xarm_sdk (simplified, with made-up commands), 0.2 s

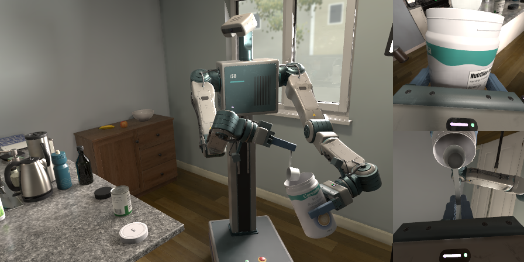R 761 -36 310, 13 92 -38, -97 5 -23, 9. L 807 -1 124, 7 -92 -37, -97 2 -24, 94. Camera 1565 -358 617, -96 5 -28, 7 100 -6
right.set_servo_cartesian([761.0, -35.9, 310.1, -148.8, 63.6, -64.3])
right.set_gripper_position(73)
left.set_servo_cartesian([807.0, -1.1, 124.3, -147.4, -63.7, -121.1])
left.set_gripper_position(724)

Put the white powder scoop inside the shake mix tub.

right.set_servo_cartesian([771.0, -19.8, 266.7, -149.0, 63.5, -64.6])
right.set_gripper_position(62)
left.set_servo_cartesian([806.9, -0.8, 124.9, -147.4, -63.6, -121.2])
left.set_gripper_position(646)
